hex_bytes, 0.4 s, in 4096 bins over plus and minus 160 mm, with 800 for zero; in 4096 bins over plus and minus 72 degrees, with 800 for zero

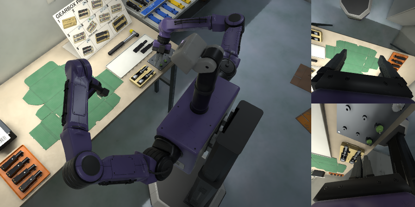R 5 1197 953, -24 82 -52, 97 20 -13, 8. L -261 950 560, 0 100 0, -57 0 -82, 94. Base. Camera 1260, 0 86 50, 100 0 0

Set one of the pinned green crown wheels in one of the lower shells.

8F485E76A97F60CA77E81800800800800800800000800800800
